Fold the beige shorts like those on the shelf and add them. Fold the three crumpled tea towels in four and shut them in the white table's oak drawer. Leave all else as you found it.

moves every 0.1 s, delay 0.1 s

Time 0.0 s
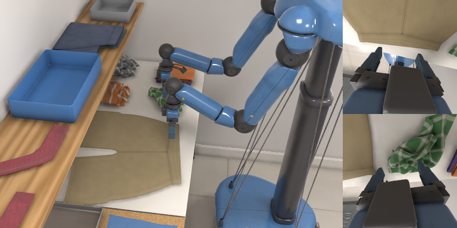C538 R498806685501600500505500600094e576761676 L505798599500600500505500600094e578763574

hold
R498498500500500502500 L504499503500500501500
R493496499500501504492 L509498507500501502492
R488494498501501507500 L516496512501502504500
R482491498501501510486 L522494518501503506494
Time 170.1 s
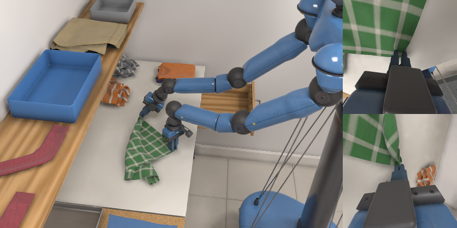C538 R467823658442581507420442511002e579758646 L507832606500600500576500565011e575758566

L501503499500500499495
L501503499500500500494
hold
L501503500500500500495
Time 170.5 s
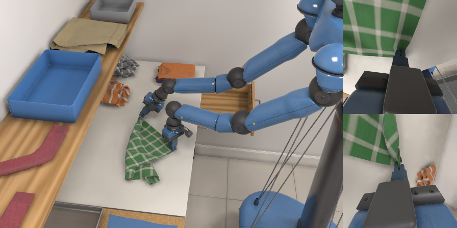C538 R467823658442581507420442511002e579758646 L507832606499600500576500565003e575759566

hold
hold
hold
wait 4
L501498499
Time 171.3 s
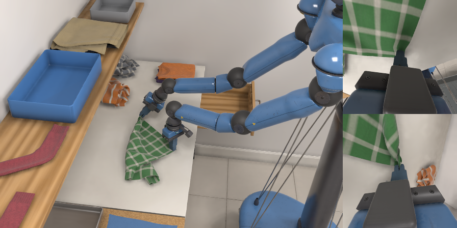C538 R467823658442581507420442511002e579758646 L507832606499600500576500565000e575758566

L501493499500500499520
L499489498
L497488497500500500540
L495491495500500500540
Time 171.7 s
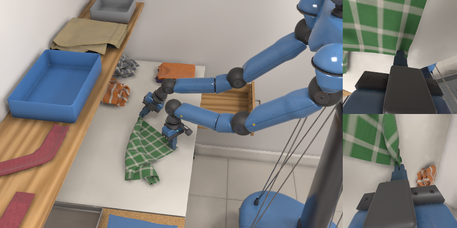C538 R467823658442581507420442511002e579758646 L506829605500600500576500565000e575759566

L494493494500500500540
L494496495500500500535
L495498496
hold
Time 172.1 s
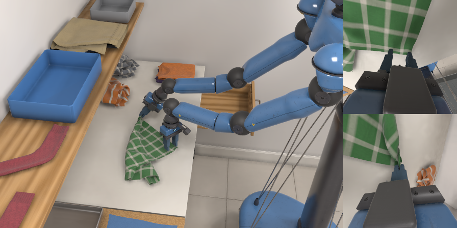C538 R467823658442581507420442511002e579758646 L504827603500600500576500565044e573758565

hold
L500499500
hold
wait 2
L503504506
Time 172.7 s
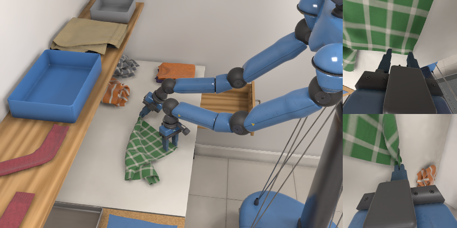C538 R467823658442581507420442511002e579758646 L503827603500600500576500565044e573758565

L505508510
L504510507
L501511502
L500510500
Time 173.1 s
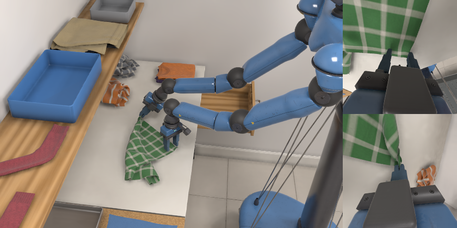C538 R467823658442581507420442511002e579758646 L505830606500600500576500565044e573757566

L500507500
hold
L501502500
hold
